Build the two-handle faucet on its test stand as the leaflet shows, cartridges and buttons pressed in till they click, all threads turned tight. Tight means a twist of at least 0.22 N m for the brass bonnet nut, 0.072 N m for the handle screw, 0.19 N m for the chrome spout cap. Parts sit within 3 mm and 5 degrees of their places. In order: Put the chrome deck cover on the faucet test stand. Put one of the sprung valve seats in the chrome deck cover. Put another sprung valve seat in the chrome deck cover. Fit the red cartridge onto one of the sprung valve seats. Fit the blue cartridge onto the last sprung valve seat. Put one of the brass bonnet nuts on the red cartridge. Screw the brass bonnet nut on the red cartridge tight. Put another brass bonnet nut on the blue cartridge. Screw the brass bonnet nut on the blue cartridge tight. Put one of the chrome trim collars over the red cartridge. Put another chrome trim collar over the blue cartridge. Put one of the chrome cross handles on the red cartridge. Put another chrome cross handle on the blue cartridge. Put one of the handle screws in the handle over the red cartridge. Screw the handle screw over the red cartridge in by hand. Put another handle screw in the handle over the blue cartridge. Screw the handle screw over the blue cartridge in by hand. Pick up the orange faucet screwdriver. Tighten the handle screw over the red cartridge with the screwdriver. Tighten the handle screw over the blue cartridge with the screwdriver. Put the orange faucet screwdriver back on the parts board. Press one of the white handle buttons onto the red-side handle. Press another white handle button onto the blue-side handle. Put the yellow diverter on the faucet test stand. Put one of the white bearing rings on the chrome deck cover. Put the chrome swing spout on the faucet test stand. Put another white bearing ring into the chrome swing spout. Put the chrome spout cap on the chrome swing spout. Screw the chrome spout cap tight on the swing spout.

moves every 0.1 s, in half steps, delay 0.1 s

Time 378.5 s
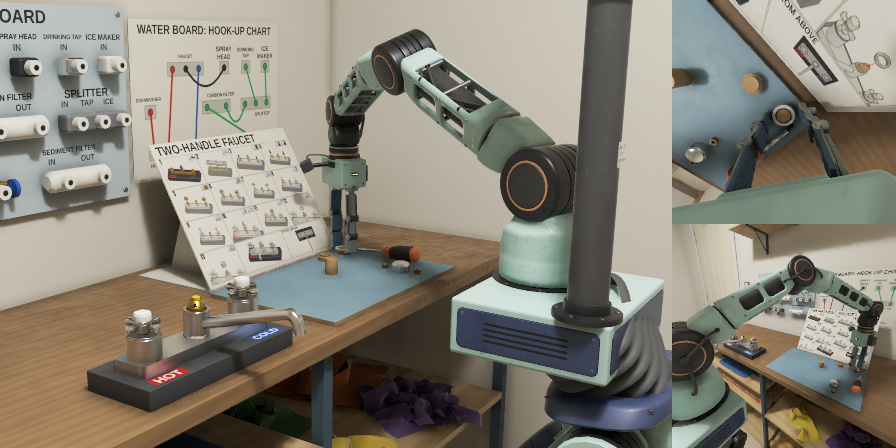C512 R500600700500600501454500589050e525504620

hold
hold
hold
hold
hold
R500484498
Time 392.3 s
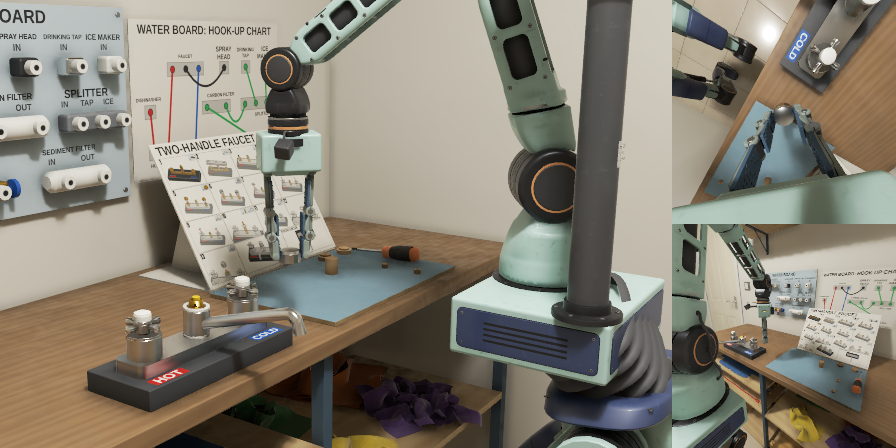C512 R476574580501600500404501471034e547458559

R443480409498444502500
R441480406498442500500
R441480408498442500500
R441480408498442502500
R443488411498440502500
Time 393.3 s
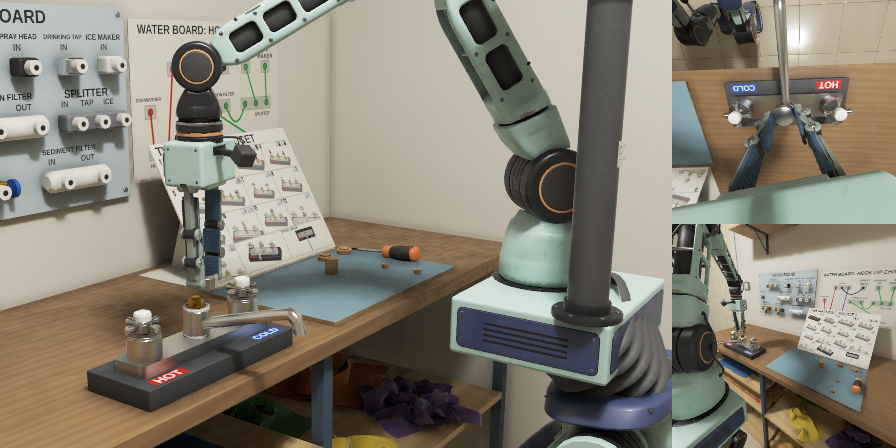C512 R450574539500600500464500407034e529466549

hold
R500498500500500500500
R498500500
R496500501
R491500505
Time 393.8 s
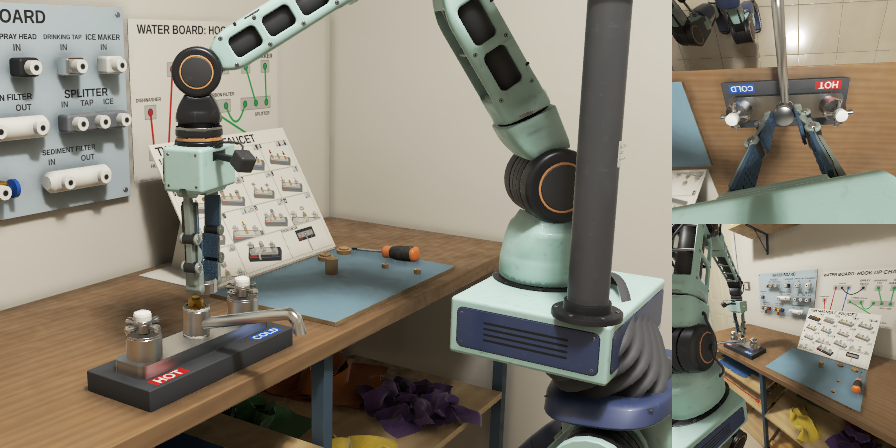C512 R449574539500600500464500407034e528466549

R489500504
R489502502
R491502503
R493500503
R496500501
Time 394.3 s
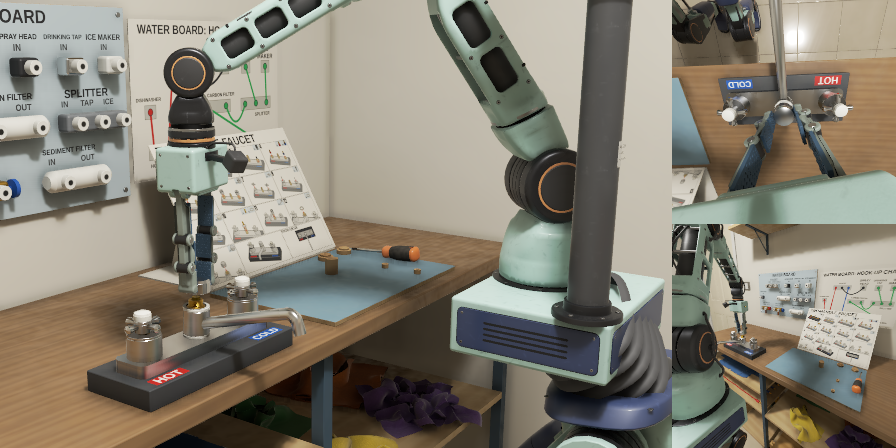C512 R447575540500600500463500407034e526468549

R496502499
R498506500
R500508500
R502510500
R500510500
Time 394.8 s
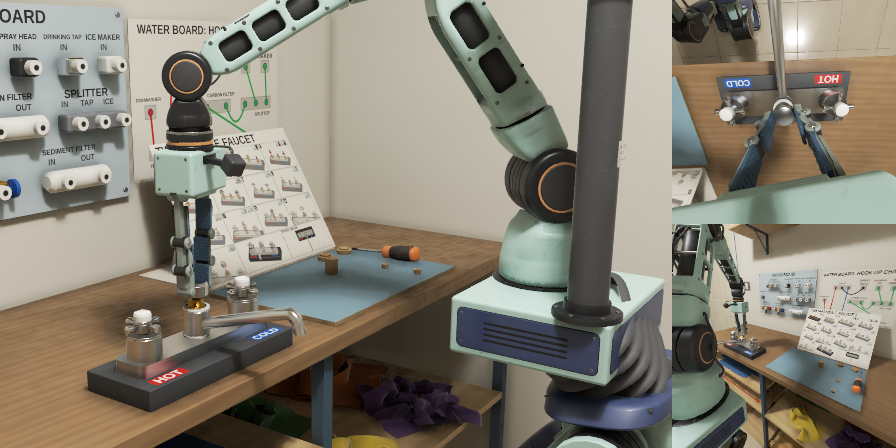C512 R446576540500600500463500407034e525468549

R500512500
R500512500
R500510500
R500510500
hold
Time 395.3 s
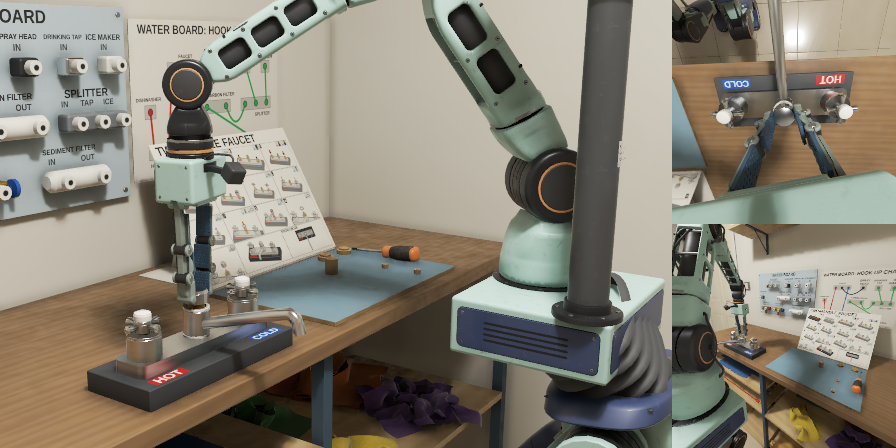C512 R446579540500600500463500407034e524469549

R500500500
hold
hold
hold
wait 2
R500500500500544500500
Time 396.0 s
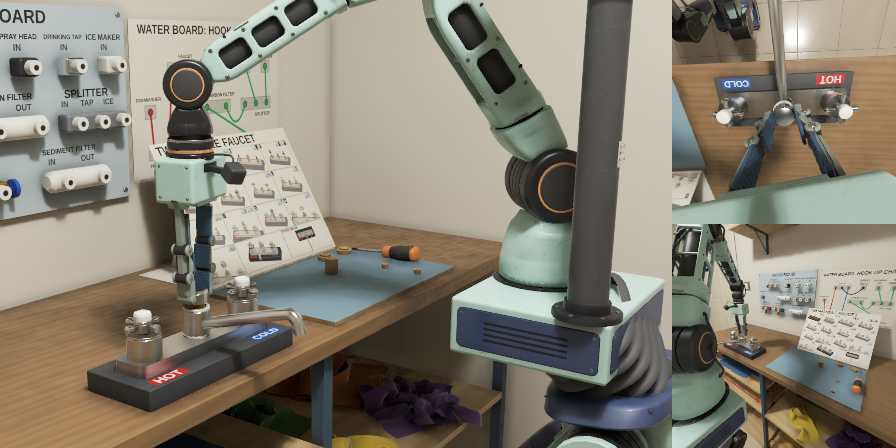C512 R446579540500600500463500407034e524469550

R500500500500590500500
R500500500502606498500
R500500500502606498500
R500500500502608500500e501502472
R500500500502608500500
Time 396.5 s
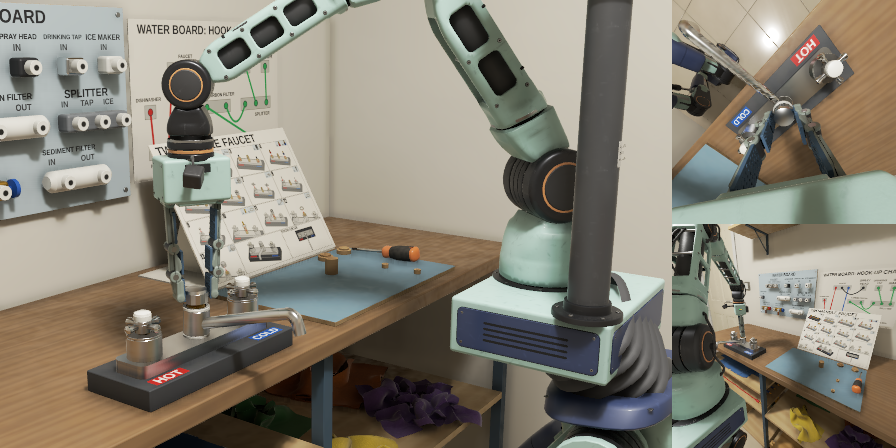C512 R446579540500600500406500465034e524469546

R500500500502608498500
R500500500500608498500
R500500500500608500500e501506472
R500500500502608500500
R500500500502608498500
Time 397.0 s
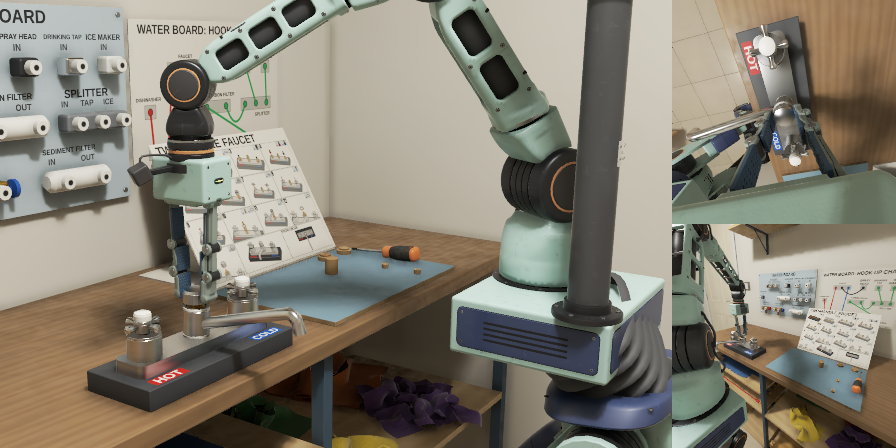C512 R446579540500600500421500561034e525470539

R500500500500606500500
R500500500502610500500
R500500500502610500500e502510468
R500500500502608500500
R500500500502608500500
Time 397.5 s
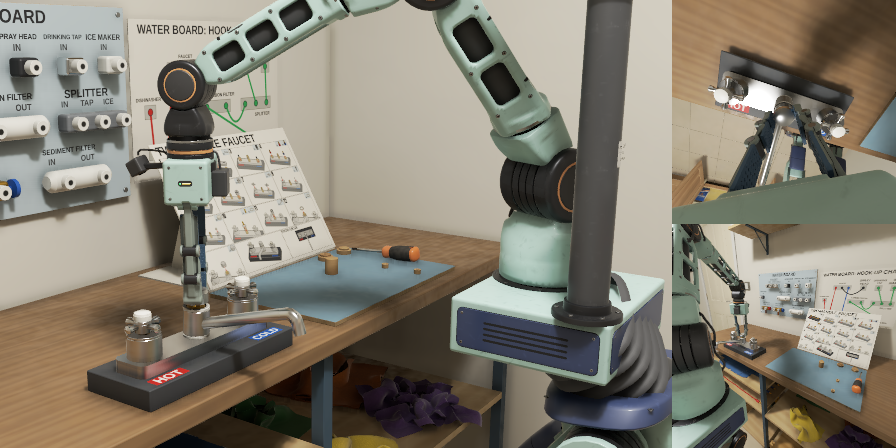C512 R446579540500600500511500599034e525472532

R500500500502608500500e500512465
R500500500504608501500
R500500500504608501500
R500500500502606498500
R500500502502608498500e496520463
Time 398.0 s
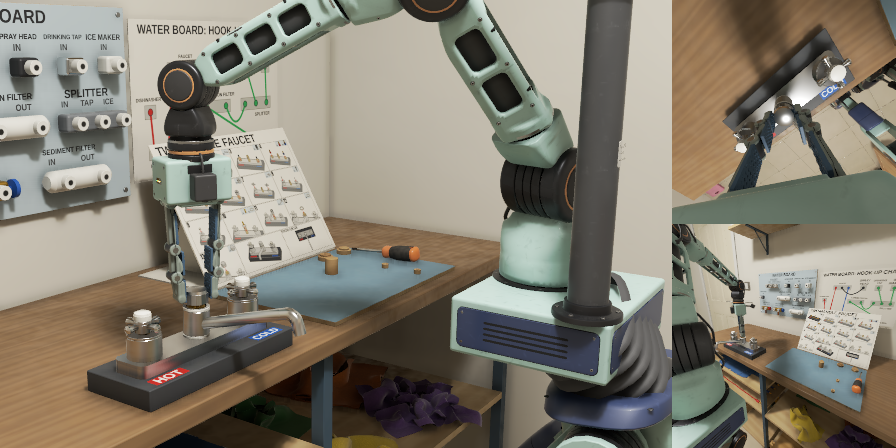C512 R446579540500600500590500543034e525475523

R500500500502606498500
R500500500502608498500
R500500500502608500500e498526463
R500500502502608500500
R500500502502600498500
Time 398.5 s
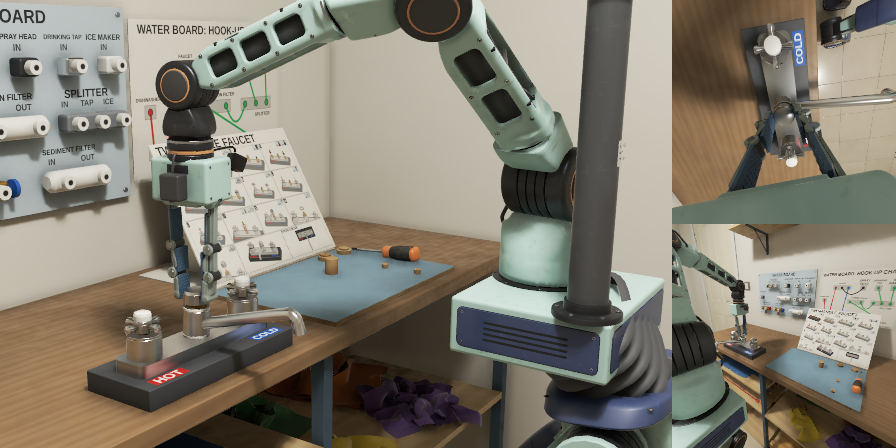C512 R446579540500600500584500446034e525480514

R500500500502564498500
R500500500502522500500
hold
hold
R500500500500456500510e503492509
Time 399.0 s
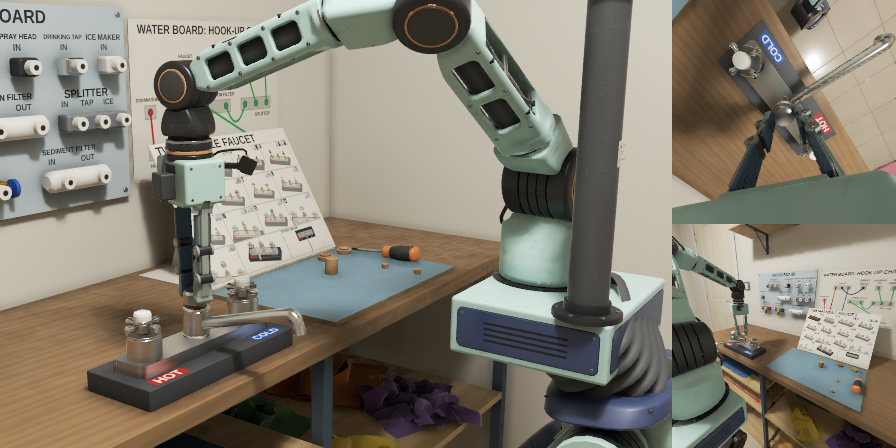C512 R446579540501600500558499418034e524484510

R500500500500410500509
R500500500498392502500
R500500500498392500500e502478533
R500500500500392500500
R498500500500392500500
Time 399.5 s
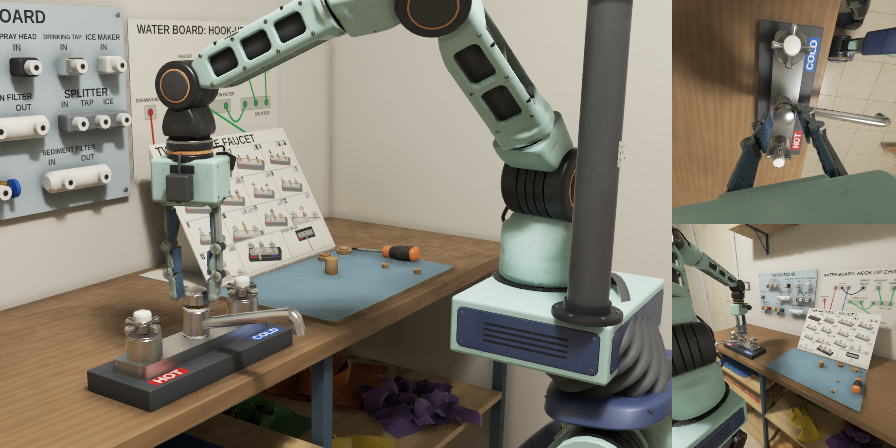C512 R446579540501600500599499489043e525479516

R500500500498394500500
R500500500498392500500e501484529
R502500500498394500500
R500500498498392500500
R500500502500392500500
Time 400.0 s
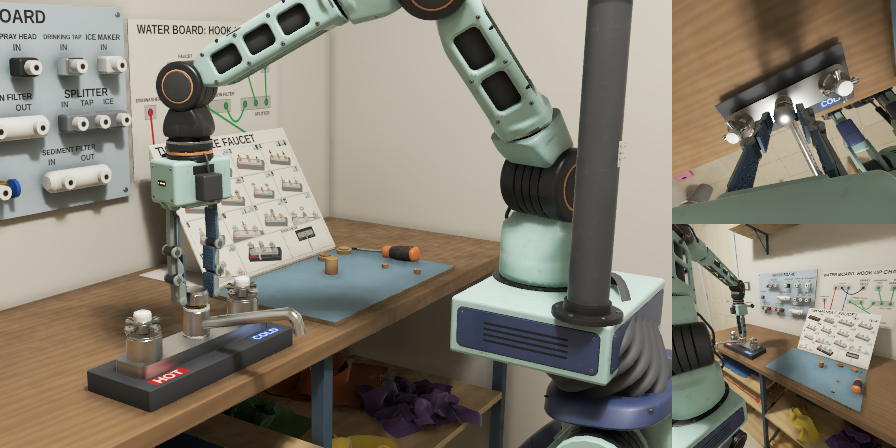C512 R446579540500600500562500578043e525474525

R500500500500392500500
R500498500498392500500e500492524
R500498500498392500500
R500500500500392500500
R500500500500394500500
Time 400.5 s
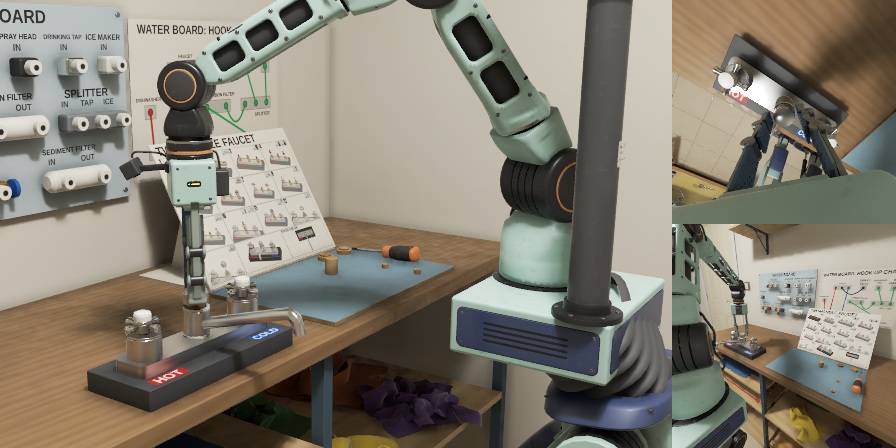C512 R446579540500600500465500594043e525471533

R500500500498394500500
R500500500498392500500e498496524
R500500500498392500500
R500500500500392500500
R500500502500392500500
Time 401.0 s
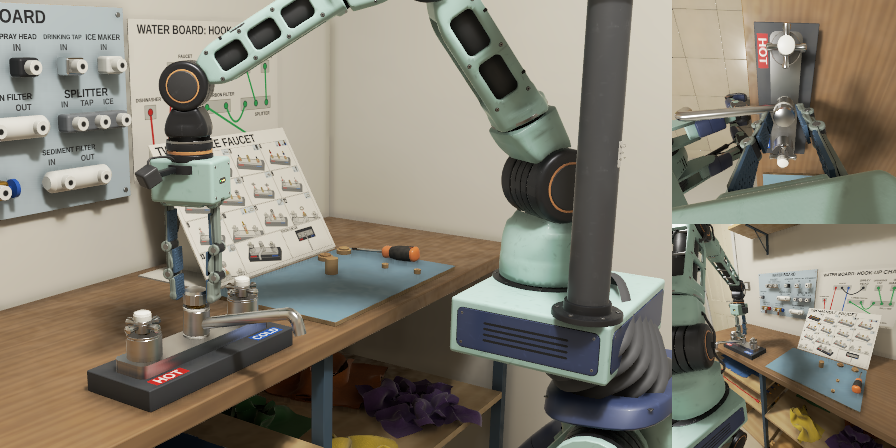C512 R446579540501600500402501520043e524470540

R500500500498392500500e498498520
R500500500498392500500
R500500500498392500500
R500500500500394500500
R500500500500402502460
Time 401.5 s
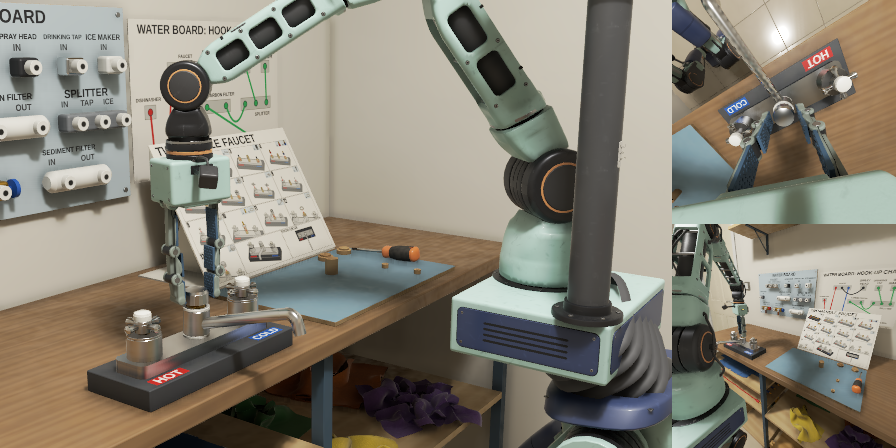C512 R446579540501600500432500427043e523469547

R502500500498438502460
R502500500498486500460
R500500500500544500463e501500484
R500500500502588500500
R500500500502604498500
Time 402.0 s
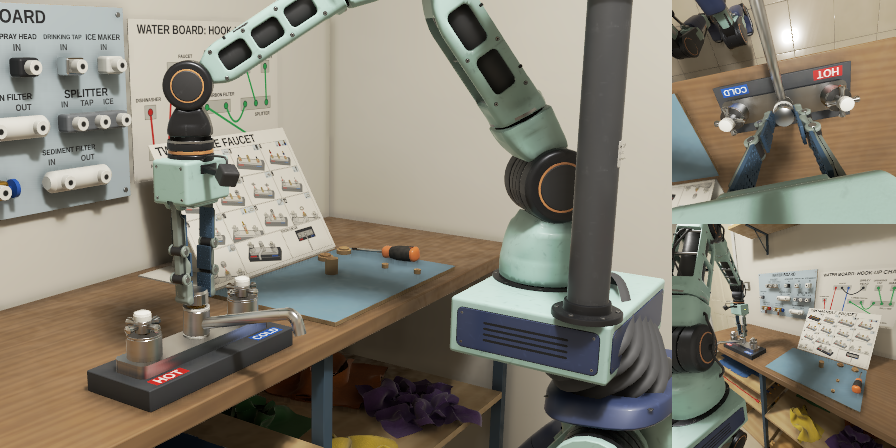C512 R446579540500600500443500418035e524469549

R500500500500608498500
R500500500502610500500
R500500500502606500500e501504470
R500500500500608498500
R500500500500608500500
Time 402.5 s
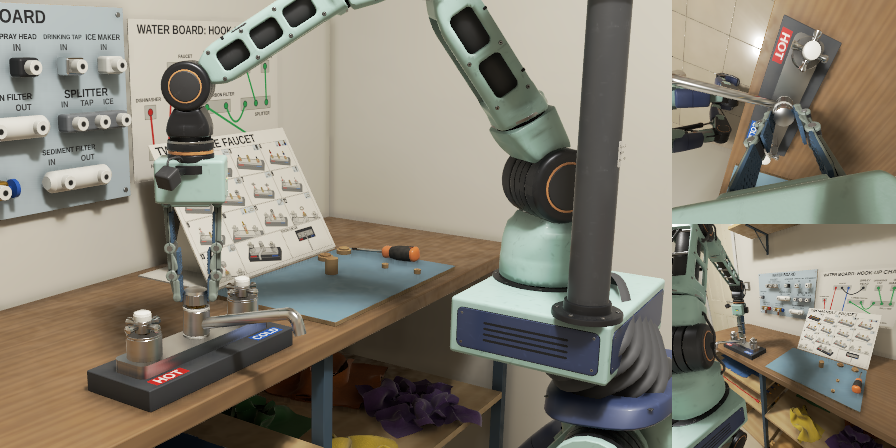C512 R446579540500600500400500506034e524469543

R500500500502606498500
R498500500502608498500
R500500500502608500500e501506470
R500500500500608502500
R498500500502608500500
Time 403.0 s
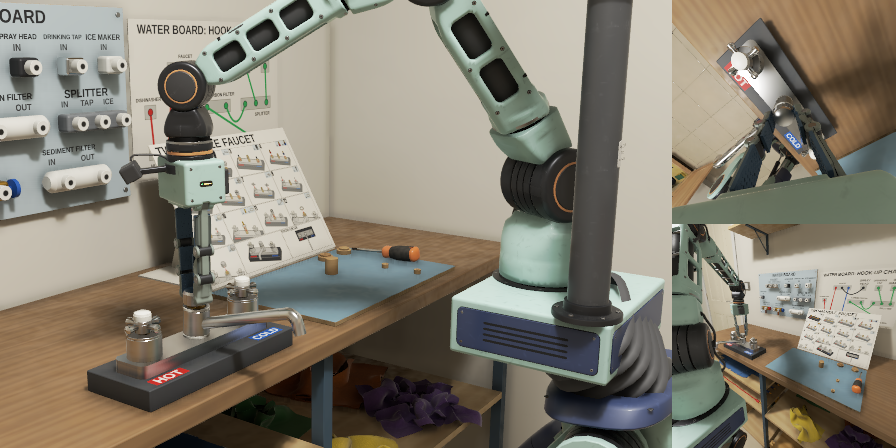C512 R446579540500600500452501588034e524471536

R498500500502608500500
R498500500502608500500e502510466
R500500500502608500500
R498500500502608500500
R500500500502608500500
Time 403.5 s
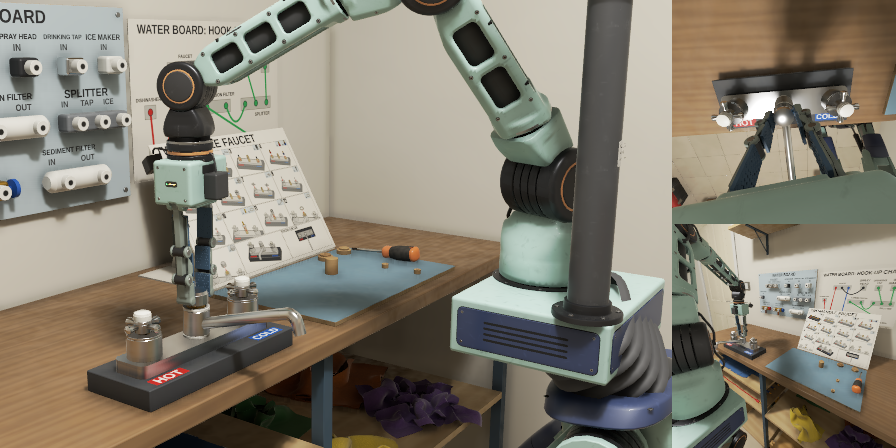C512 R446579540500600499550500587034e525473528

R498500500502608500500e500516464
R498500500502608500500
R498500500502608500500
R498500500502608500500
R498500500502608500500e496526463
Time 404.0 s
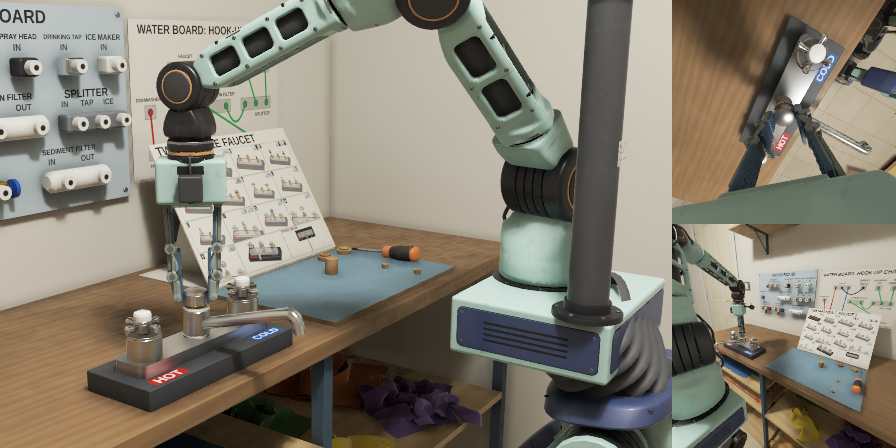C512 R446579540500600500600500503034e525477520

R498500500500608500500
R498500500500608500500
R498500500502598500500e496526465
R498500500502560500500
R498500500500522500500
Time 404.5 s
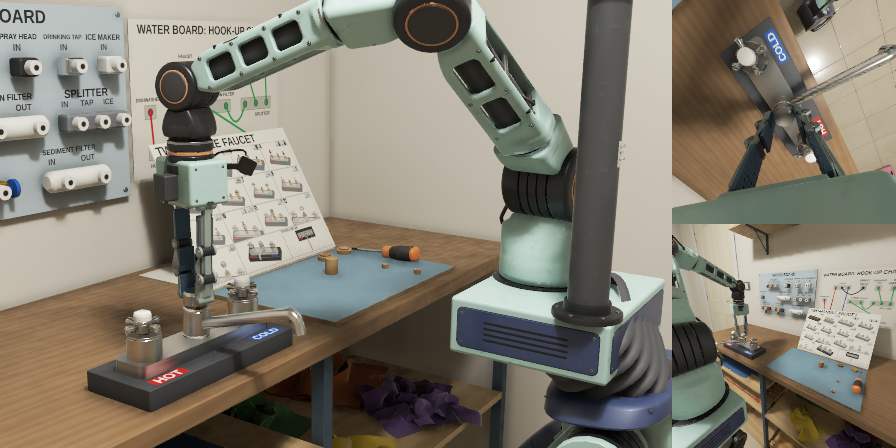C512 R446579540500600500561500420034e524483510

R498500500500504500500
hold
hold
R498500500500454500510
R500500500500408500509
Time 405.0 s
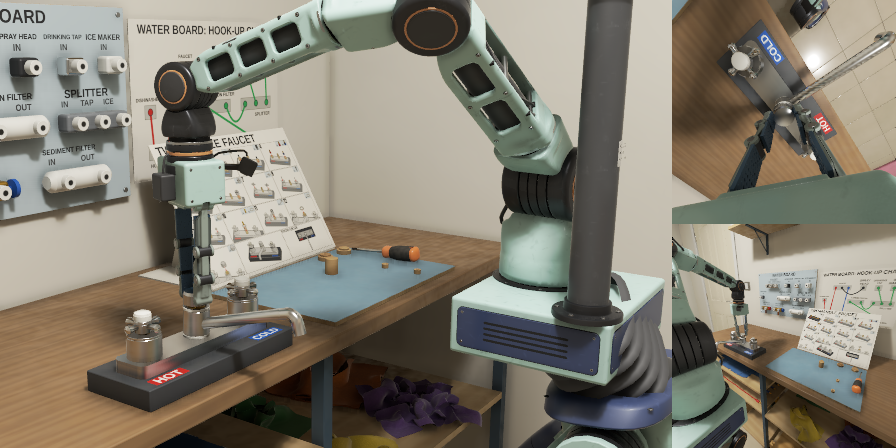C512 R446579540501600500560500420034e524484509

R500500500498392500500
R502500500498390500500e502478533
R500500500498390500500
R500500500498394500500
R500500500498392500500
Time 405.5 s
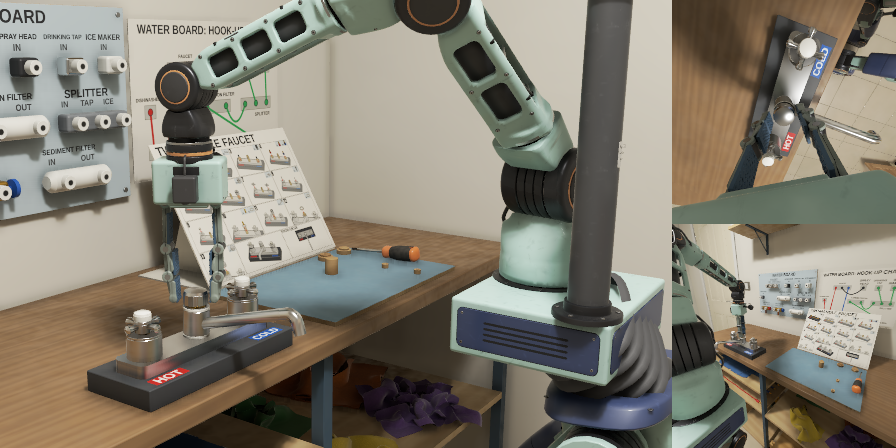C512 R446579540501600500600499509043e525478518

R500500500500392500500
R500500500500392500500e501486527
R500500500498392500500
R500500500498392500500
R500500500498394500500
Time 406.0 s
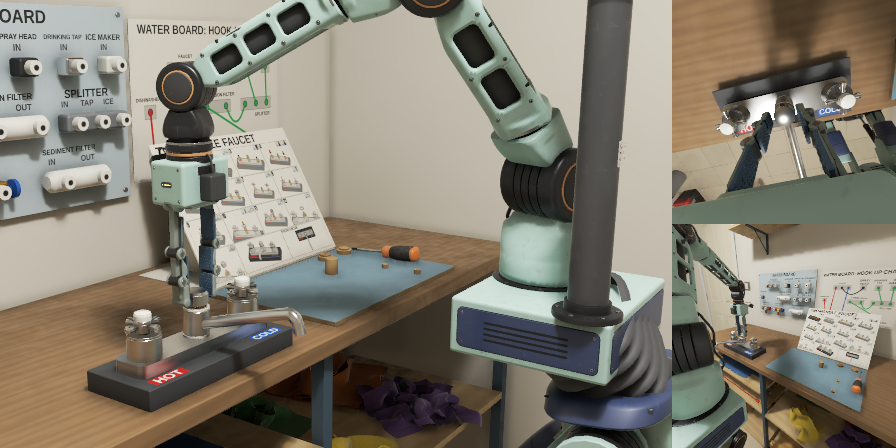C512 R446579540500600500544500590043e525474527

R500500500500394500500e500492524
R500500500500392500500
R502500500498394500500
R500500502498394500500
R500500500498392500500e498496522
